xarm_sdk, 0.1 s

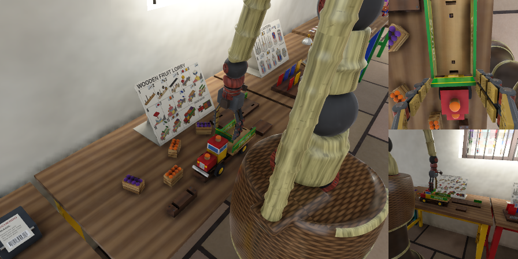R 424 -62 168, 1 0 -100, -96 -29 -1, 87. Base. Camera -237 570 871, 64 -46 -62, -55 -83 4
arm.set_servo_cartesian([424.3, -62.2, 167.7, -179.6, 0.0, -73.4])
arm.set_gripper_position(558)
base.move(0.0, 0.0, 0.0)

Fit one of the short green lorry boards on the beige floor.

arm.set_servo_cartesian([424.2, -62.8, 165.3, -179.5, 0.0, -73.4])
arm.set_gripper_position(497)
